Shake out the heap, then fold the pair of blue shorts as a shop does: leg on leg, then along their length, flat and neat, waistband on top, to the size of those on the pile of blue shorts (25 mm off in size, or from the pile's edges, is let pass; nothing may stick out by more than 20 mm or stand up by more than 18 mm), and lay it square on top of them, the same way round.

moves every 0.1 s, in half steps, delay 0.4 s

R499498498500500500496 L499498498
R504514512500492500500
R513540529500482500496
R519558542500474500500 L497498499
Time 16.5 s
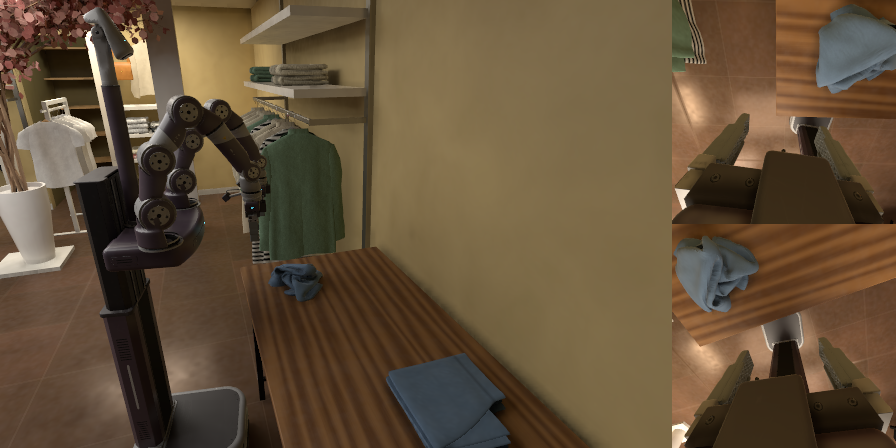C521 R423636577499600500518500402094e386526551 L409650679500600500518500402094e378535655

R522562547502472499496
R520560544502472499500
R519560542502472499496
R517558541501472497500
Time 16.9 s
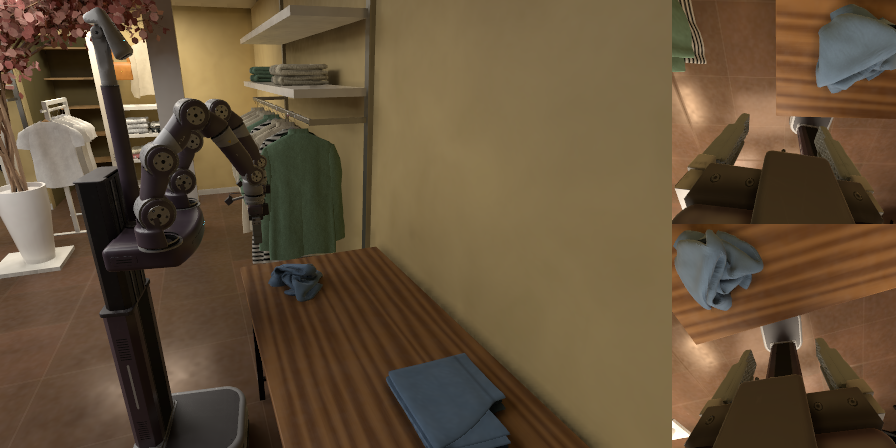C521 R425642582499600500527500404086e389529555 L409650679500600500518500402094e379536655

R518558538501472497495
R517558536502470499500 L498498496
R518558534502470499496
R517558532502472499500
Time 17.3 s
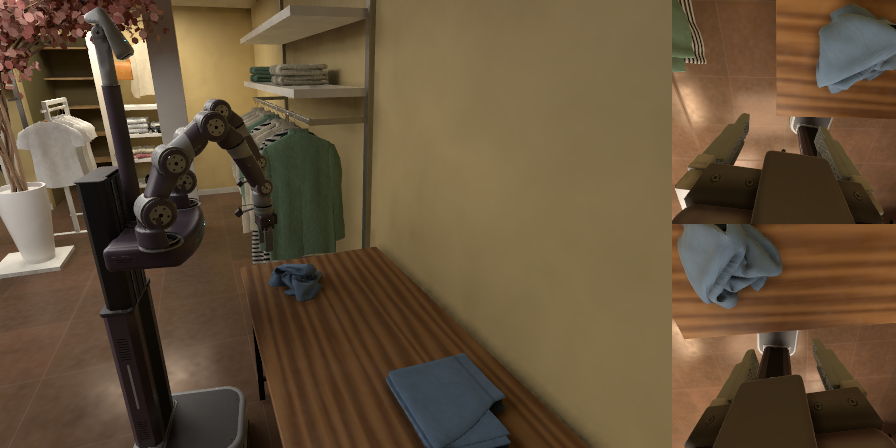C521 R429655591499600499546500411078e399539565 L409650680500600500518500402094e378535655

R516556530502472499496
R515554528502472499500
R515554528502472499496
R514554527501474497500
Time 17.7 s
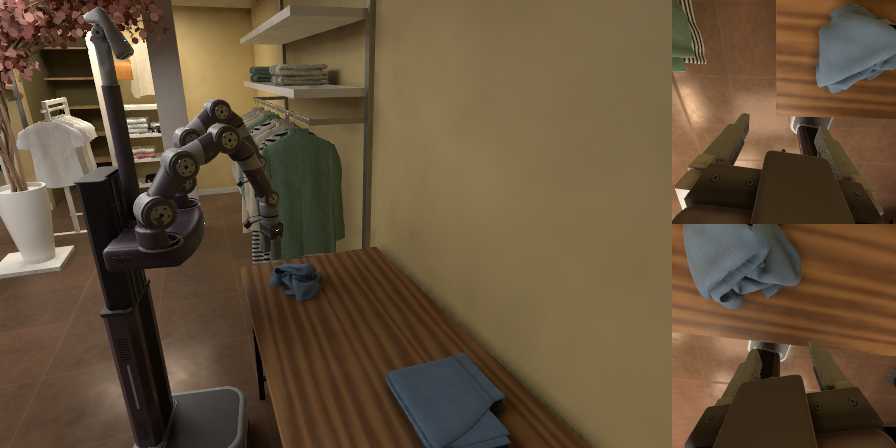C521 R434669600499600499565500424069e407553575 L409650679500600500518500402094e378535655

R512554523501480497497
R511554521502484499500
R511552521502484499496
R510552520502484499500
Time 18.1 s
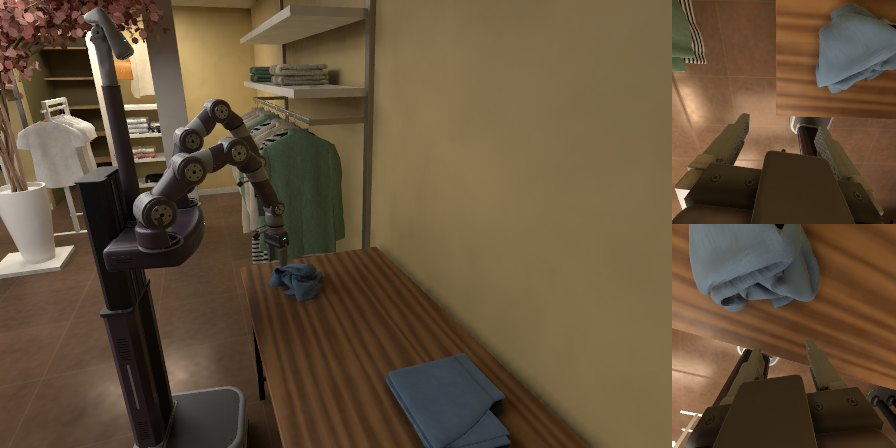C521 R437680606499600499578500437061e410561580 L409650679500600500518500402094e378535655

R511550517502484499496
R510550515502484499500
R507548514502486499500
R505536509502490499500
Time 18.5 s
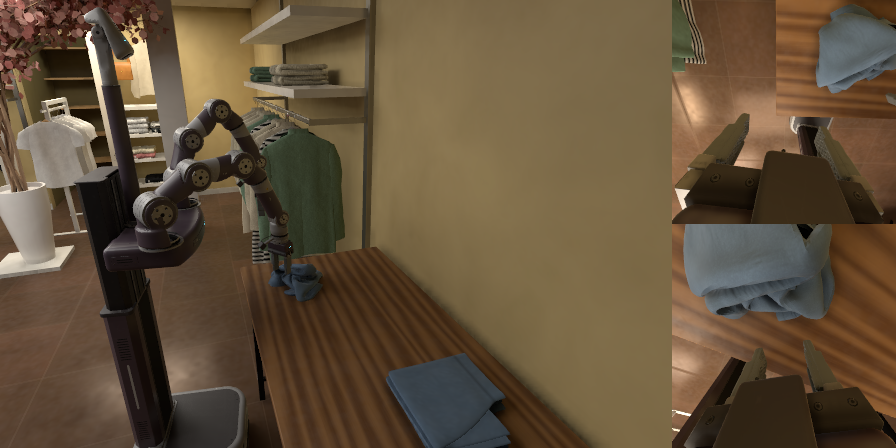C521 R439691611500600499585500447054e413573584 L409650679500600500518500402094e378535655

R502516504
hold
hold
hold
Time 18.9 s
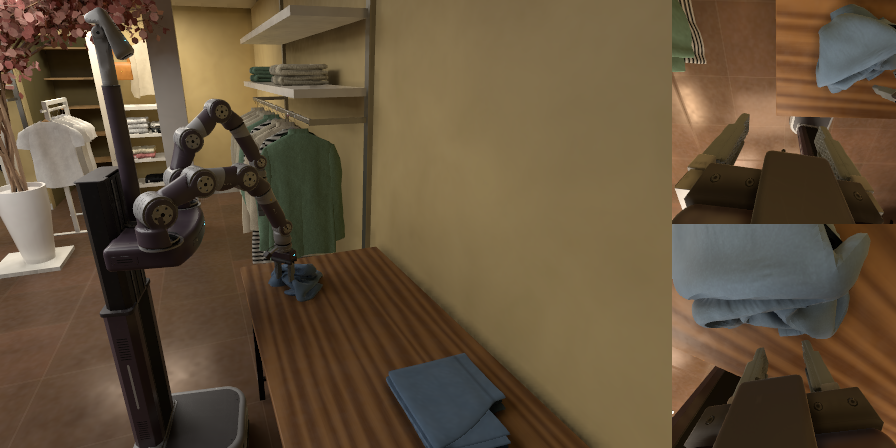C521 R441702614499600500590501457050e415585587 L409650679500600500518500402094e378535655

hold
hold
R499496498
hold
R498496496
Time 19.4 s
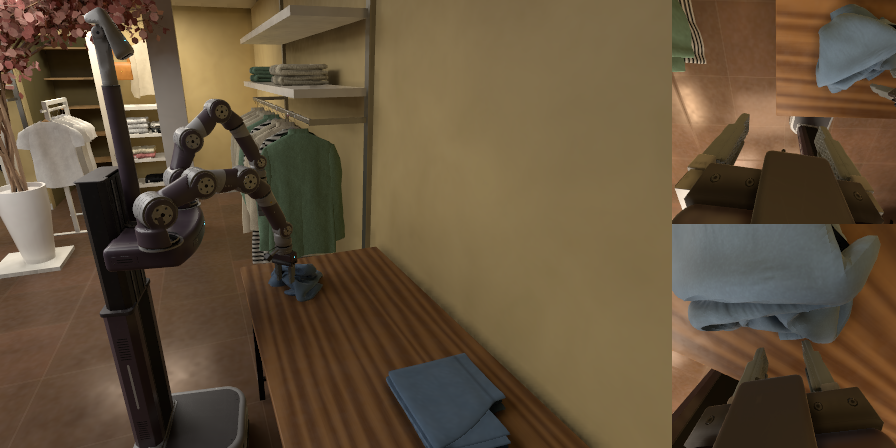C521 R441703615500600500591500458050e415587587 L409650679500600500518500402094e378535655

hold
hold
R499520498499498498500
R499540498
R499544498
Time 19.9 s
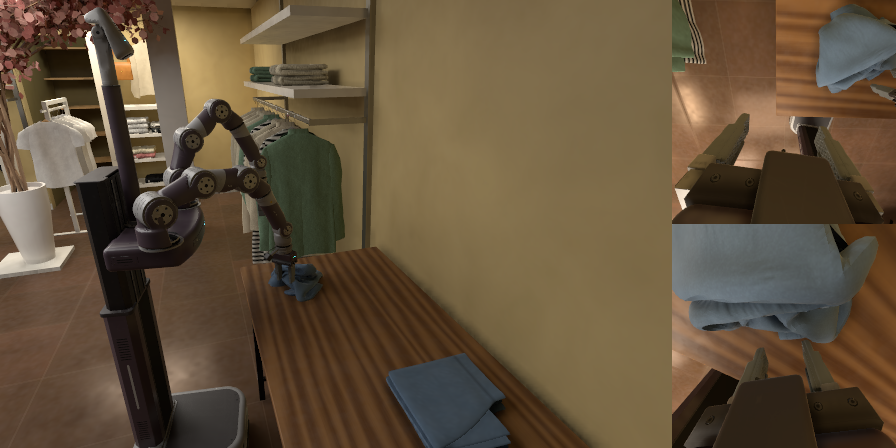C521 R441703615500600500591500458050e415587587 L409650679500600500518500402094e378535655

R502538499
R502532499
R502528499
R503522501
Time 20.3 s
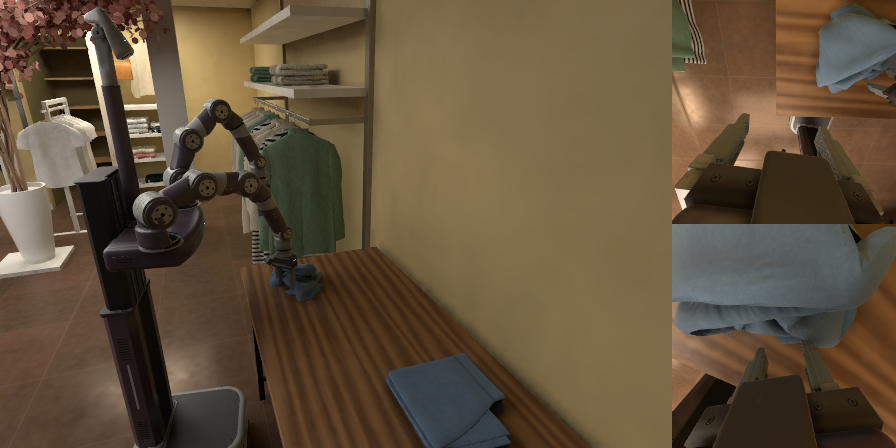C521 R442708615500600500591500458050e415591588 L409650679500600500518500402094e378535655

R501518502
R500510500
hold
hold
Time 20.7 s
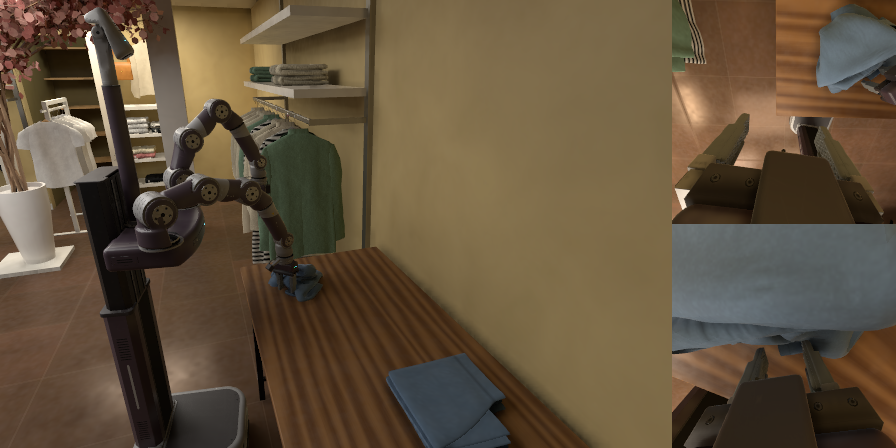C521 R442715615500600500591500458050e416599588 L409650679500600500518500402094e378535655

hold
hold
hold
hold
hold
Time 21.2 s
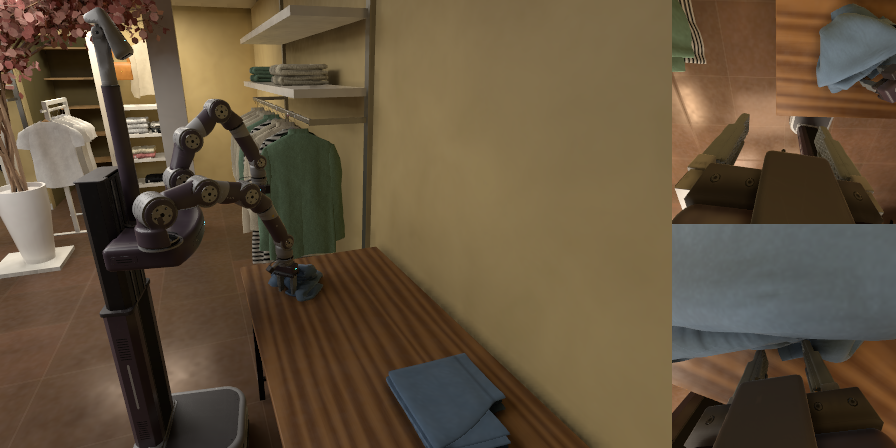C521 R443717615501600500591499458050e416601588 L409650679500600500518500402094e378535655

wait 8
R497488495
R494478492500500504500
R491482491
R490492489
R491502491
R495508494
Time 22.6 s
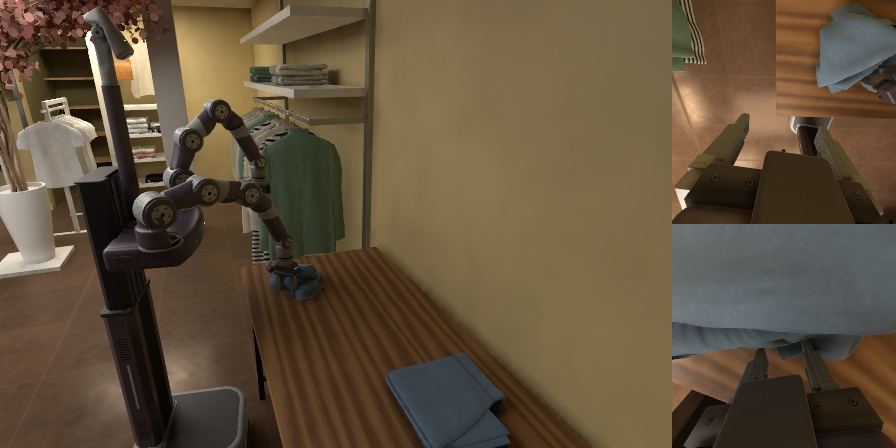C521 R442715615500600500591500458050e416599588 L409650679500600500518500402094e378535655

R498516496
R499520498
R499514498
hold
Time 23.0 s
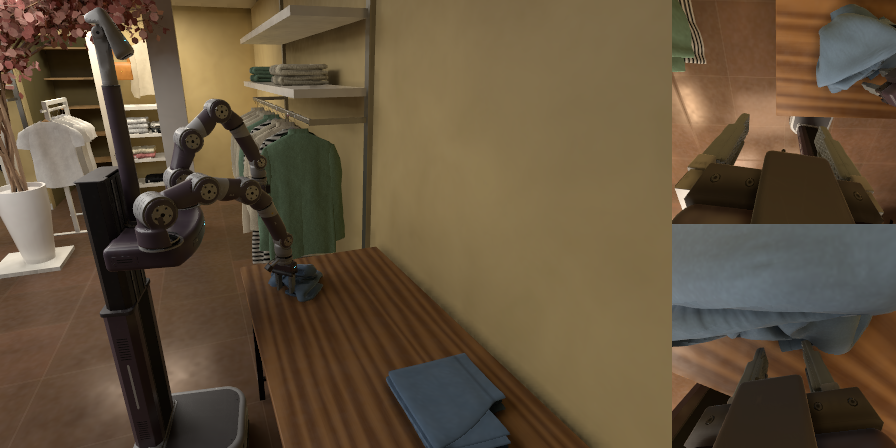C521 R441715614499600500591501458050e416598588 L409650679500600500518500402094e378535655

hold
hold
hold
hold
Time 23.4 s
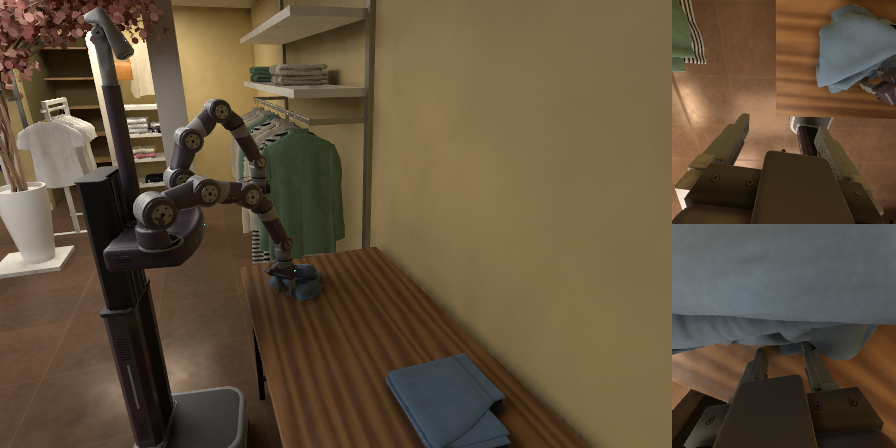C521 R441718614499600500591501458050e416601588 L409650679500600500518500402094e378535655

hold
R499500498
R499502498
R499504498
R499504498
R499504498
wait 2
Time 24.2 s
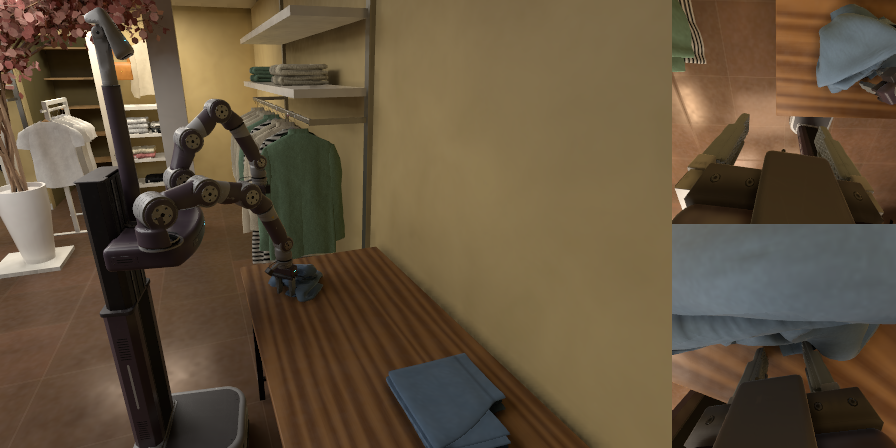C521 R441718613499600500591501458050e416602588 L409650679500600500518500402094e378535655

hold
hold
hold
hold
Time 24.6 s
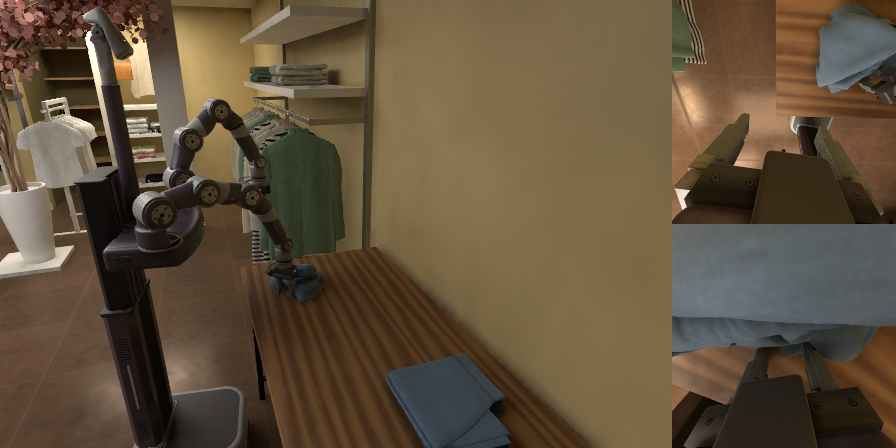C521 R441719614500600500591500458050e416602588 L409650679500600500518500402094e378535655

hold
R496504497501498502493
hold
R498502496500500500500
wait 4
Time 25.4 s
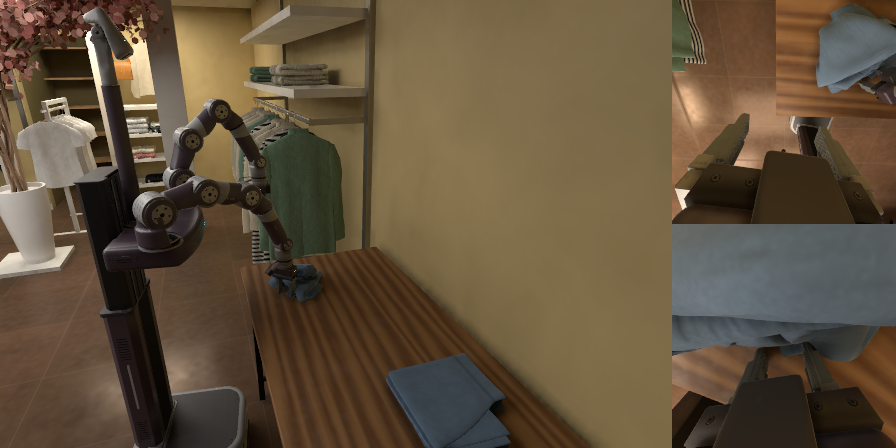C521 R441719614500600500591500459050e416602588 L409650679500600500518500402094e378535655

R496504497
R496504497501500502493
hold
R496504497501500502493
hold
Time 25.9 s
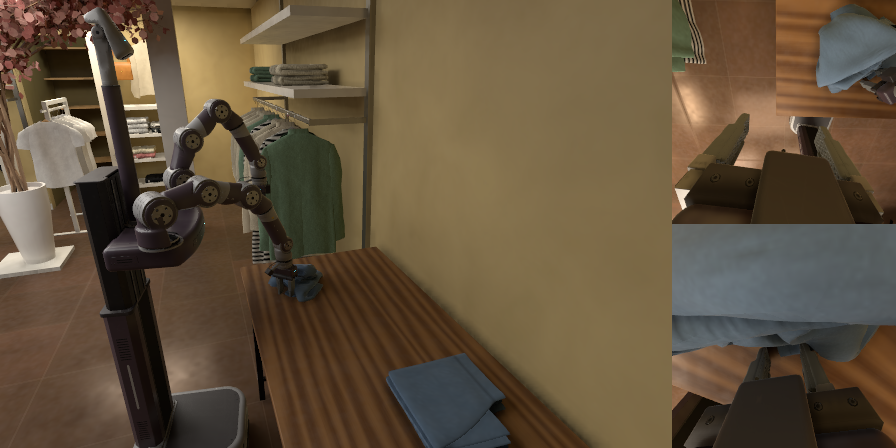C521 R441719614500600500591500459043e416602588 L409650679500600500518500402094e378535655

R496504497501500502490
hold
hold
hold
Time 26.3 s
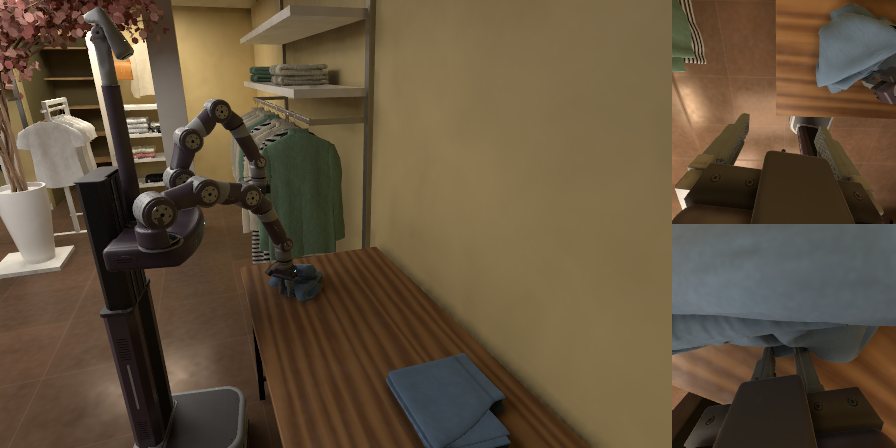C521 R441719614500600500591500458029e416602588 L409650679500600500518500402094e378535655

R495504496498500501494
hold
hold
hold
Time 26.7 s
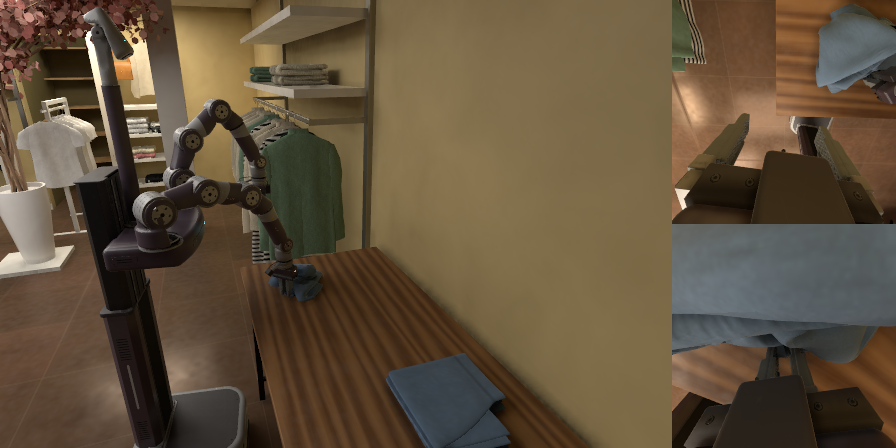C521 R441719614500600500591500458020e416602587 L409650679500600500518500402094e378535655

R494504497501500502494
hold
hold
hold
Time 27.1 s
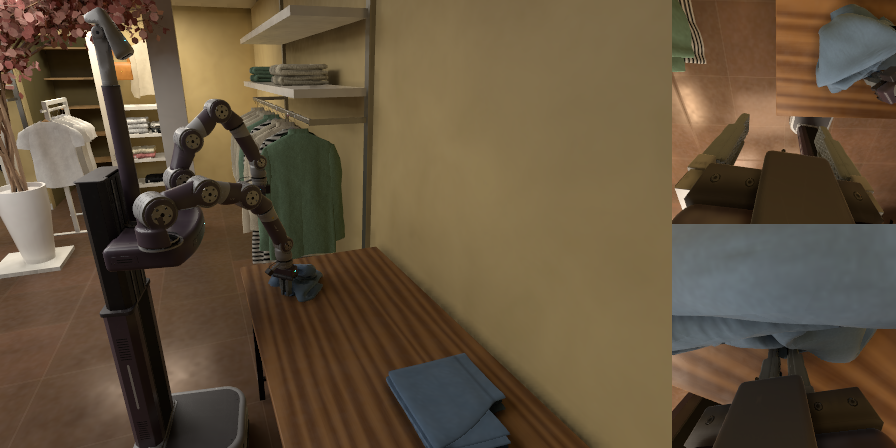C521 R441719614500600500591500458014e416602588 L409650679500600500518500402094e378535655

hold
hold
R496504497
hold
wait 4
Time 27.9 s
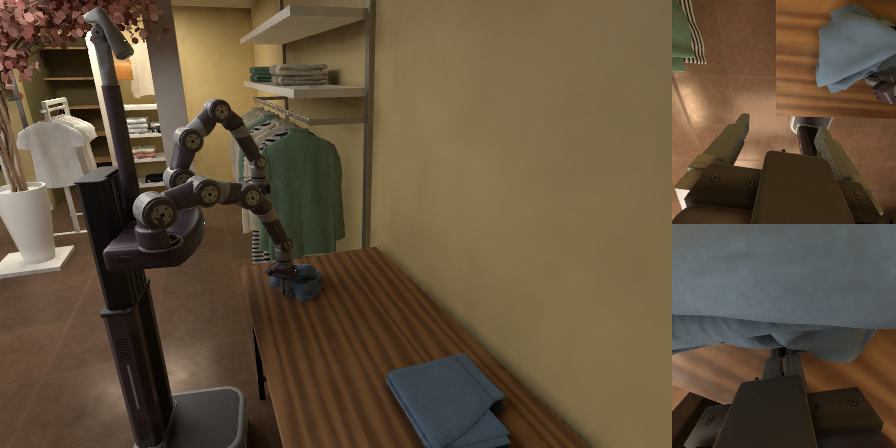C521 R441719614500600500591500458008e416602588 L409650679500600500518500402094e378535655

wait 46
R495488494
R492478488
R494470488500500500495
R498464488
R498460488
R500456487
R501452488
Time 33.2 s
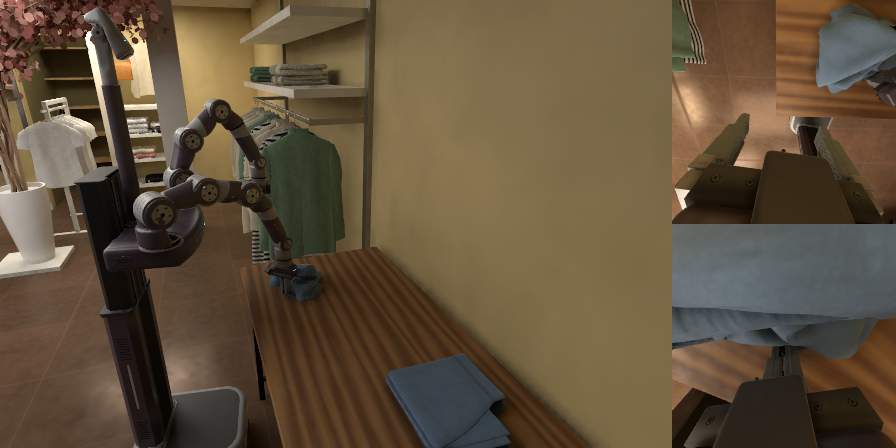C521 R441717613499600500591501458007e416599587 L409650679500600500518500402094e378535655

R502450487
R502446487
R502442486
R503440485
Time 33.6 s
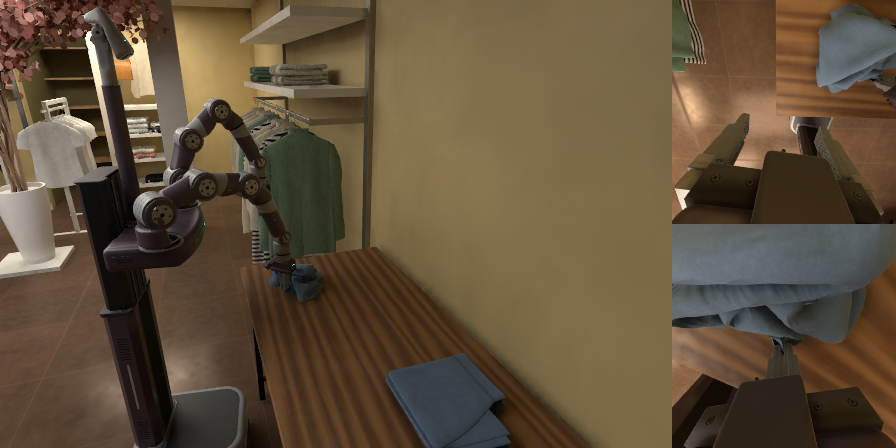C521 R441709611500600500591500458003e416591586 L409650679500600500518500402094e378535655

R506442486
R504462491
hold
hold
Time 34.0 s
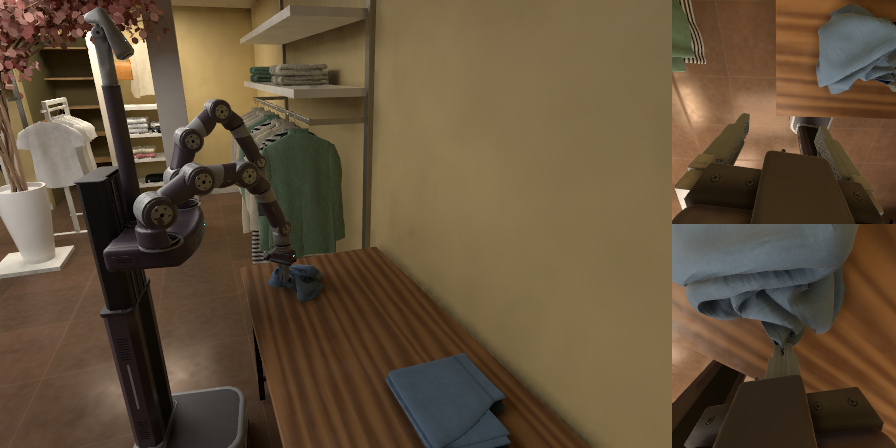C521 R441696608500600500591500458003e415577583 L409650679500600500518500402094e378535655

hold
R497498499
hold
hold
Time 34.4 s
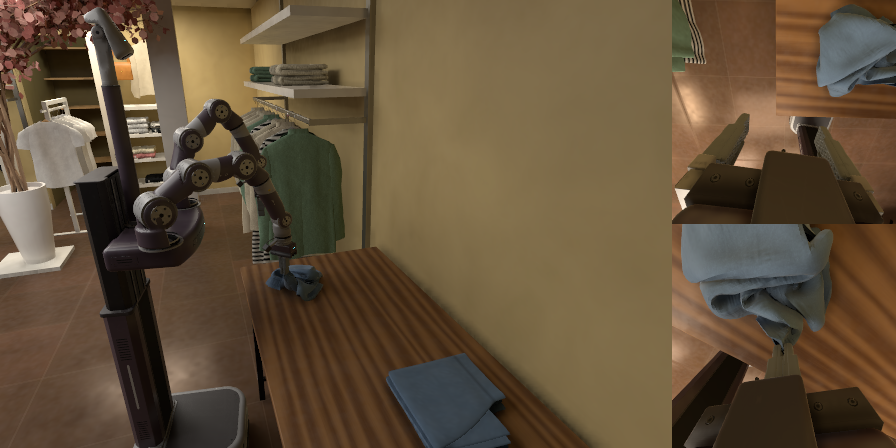C521 R442690607499600500591501458003e415573582 L409650679500600500518500402094e378535655

R496498497
hold
hold
hold
hold
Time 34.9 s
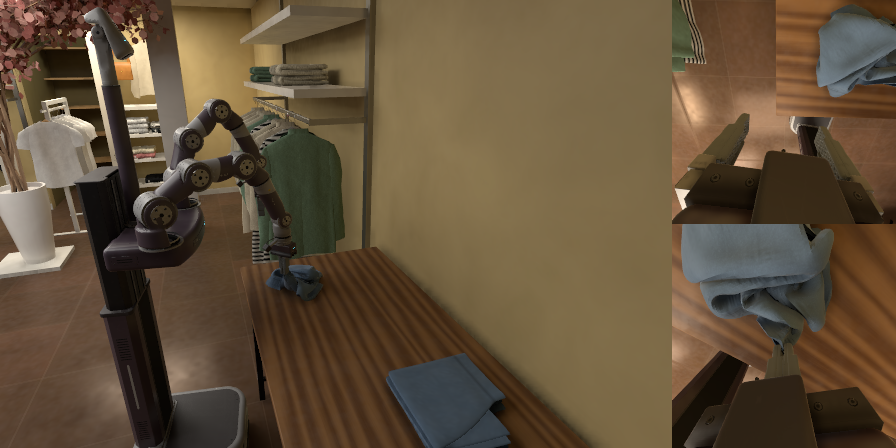C521 R442690607499600500591501458003e415573582 L409650679500600500518500402094e378535655

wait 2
R506462499500492496500
R512426501501486488500
R513408500502484486500
R512410498501484488500
R514410497501484488500
R516410496501486488500
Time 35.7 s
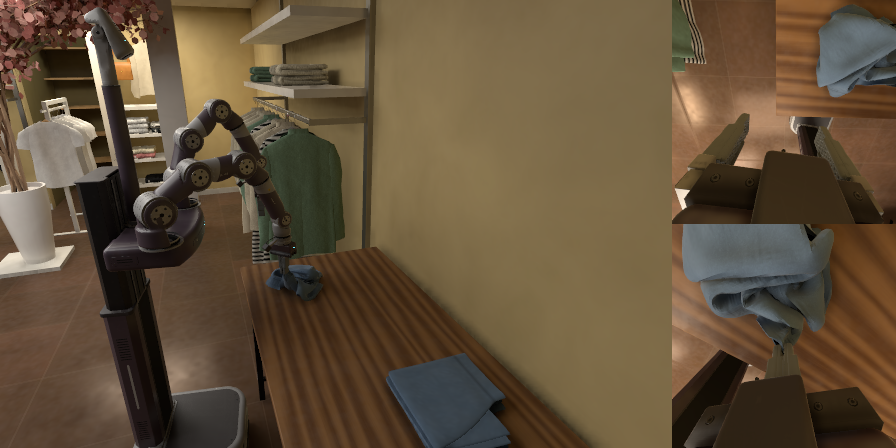C521 R443687607501600500592500460003e414571581 L409650679499600500518500402094e378535655

R514412497502486487500
R514412497502484487500
R512412498501484488500
R512412496501484488500
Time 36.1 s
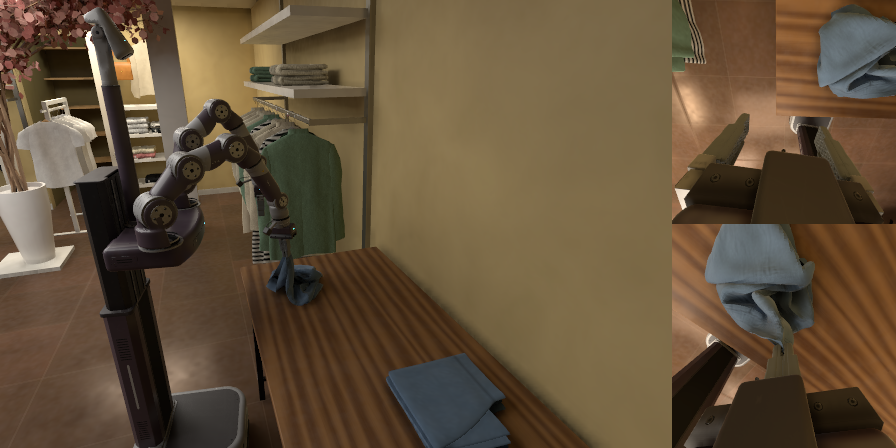C521 R446669607510599502595491471003e409556577 L409650679500600500518500402094e378535655

R512414496501486488500
R512416496502486487500
R512414496502484486500
R511414494502484486500
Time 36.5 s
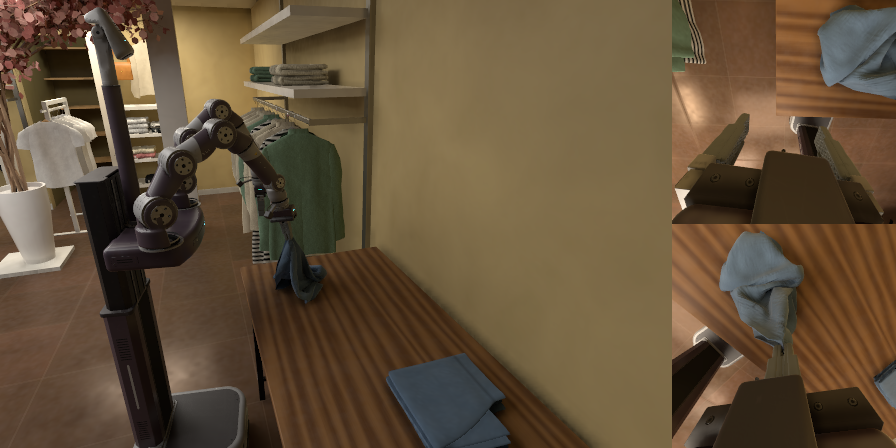C521 R449650607518598505597483482003e402544571 L409650679500600500518500402094e378535655

R511416494500488487500
R511416494499492485500
R511416494500492482500
R511414494501492484500
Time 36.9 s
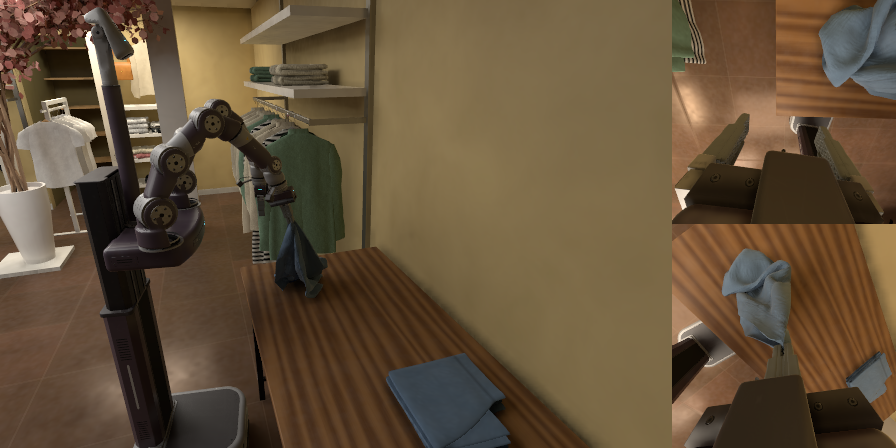C521 R452633607527596509596474492003e395535564 L409650679499600500518500402094e378535655

R512414492501492484500
R512416492500492482500
R511416490500492482500
R509418491500494482500
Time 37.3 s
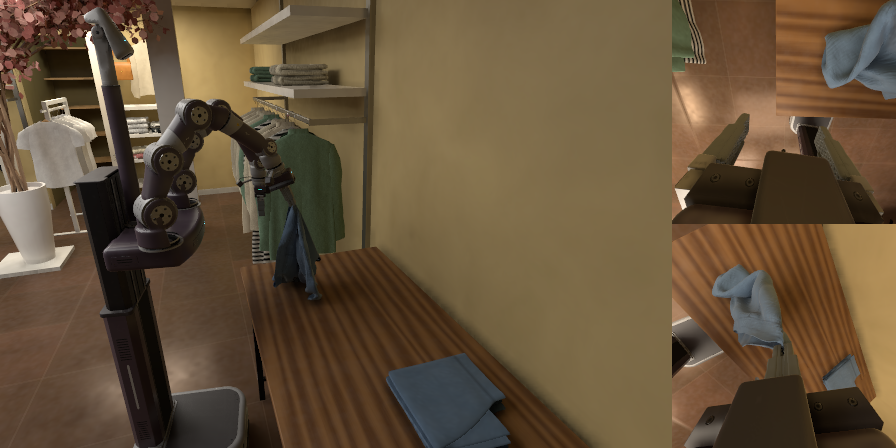C521 R455613606538592512593462500003e386527557 L409650679500600500518500402094e378535655

R511416490500494482500
R511416490500492482500
R510416488501492484500
R510418488501492484500
